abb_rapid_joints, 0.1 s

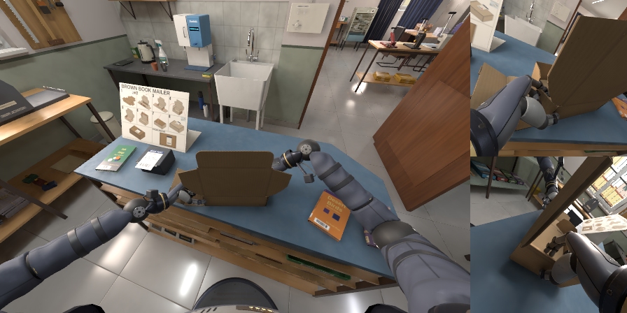R joints 38 35 -38 93 88 -77 -57, 496 -109 53, 0 17 -98, -1 98 17, 35, tips 15 22 124, 24 72 126, 7 71 125, -10 40 66, -21 39 60. L joints 11 59 -44 114 88 -12 29, 447 119 50, -3 -88 -47, -100 5 -4, 25, tips 16 -19 124, 17 -74 125, 7 -44 65, -10 -42 59, -21 -41 53. Torso joints 726. Base. Head 0 46. Camera 129 0 589, 70 0 -72, 0 -100 0
T_ROB_R: MoveAbsJ [37.6,34.7,-38.3,93.5,87.7,-76.7,-56.5], vmax, fine, tool0;
T_ROB_R: g_MoveTo 34.8;
T_ROB_R: Set_thumb [15.0,21.8,124.4];
T_ROB_R: Set_index [23.9,71.8,125.7];
T_ROB_R: Set_middle [6.5,71.4,125.0];
T_ROB_R: Set_ring [-9.8,40.3,66.4];
T_ROB_R: Set_little [-21.5,39.2,60.1];
T_ROB_L: MoveAbsJ [11.3,58.5,-44.0,113.7,87.7,-12.2,29.4], vmax, fine, tool0;
T_ROB_L: g_MoveTo 24.8;
T_ROB_L: Set_thumb [16.2,-19.1,124.2];
T_ROB_L: Set_index [17.2,-74.0,125.0];
T_ROB_L: Set_middle [6.9,-43.7,64.8];
T_ROB_L: Set_ring [-9.6,-41.7,58.8];
T_ROB_L: Set_little [-21.3,-40.5,53.4];
Set_torso [726.1];
Set_base [0.0,0.0,0.0];
Set_head [0.0,45.8];

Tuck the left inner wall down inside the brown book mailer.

T_ROB_R: MoveAbsJ [38.5,34.5,-39.3,93.5,86.1,-77.3,-55.3], vmax, fine, tool0;
T_ROB_R: g_MoveTo 34.2;
T_ROB_R: Set_thumb [15.0,21.1,124.3];
T_ROB_R: Set_index [23.7,70.9,125.4];
T_ROB_R: Set_middle [6.5,71.2,125.8];
T_ROB_R: Set_ring [-9.8,40.3,65.4];
T_ROB_R: Set_little [-21.3,39.2,60.1];
T_ROB_L: MoveAbsJ [11.4,58.1,-44.2,113.1,88.5,-12.8,29.0], vmax, fine, tool0;
T_ROB_L: g_MoveTo 10.6;
T_ROB_L: Set_thumb [16.3,-23.2,124.3];
T_ROB_L: Set_index [15.2,-70.3,125.1];
T_ROB_L: Set_middle [6.9,-43.7,65.8];
T_ROB_L: Set_ring [-9.6,-41.9,58.5];
T_ROB_L: Set_little [-21.0,-40.7,53.1];
